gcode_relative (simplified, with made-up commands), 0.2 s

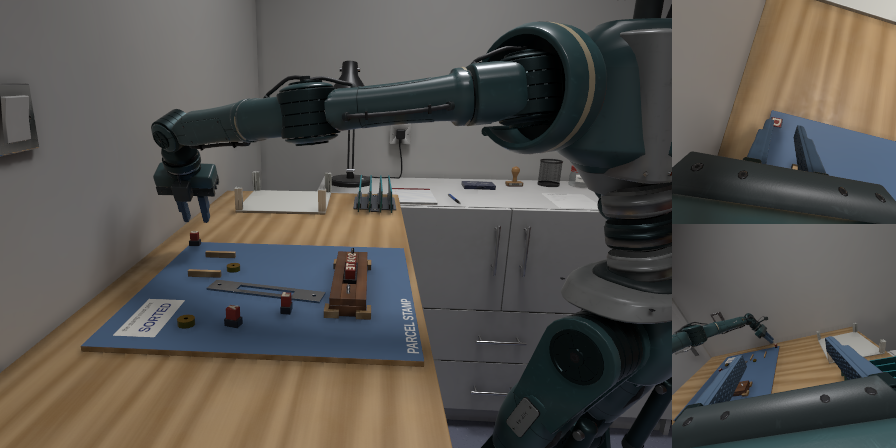R 400 -2 318, 49 87 -7, 87 -50 -4, 110. L 562 577 79, 40 -23 -88, -53 -85 -2, 30. Base. Camera -451 830 363, 83 -48 -29, -50 -87 1

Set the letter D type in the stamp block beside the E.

T2 G91 G1 X7.5 Y2.5 Z-9.2 A-1.1 B-0.4 C-0.2 S29.8
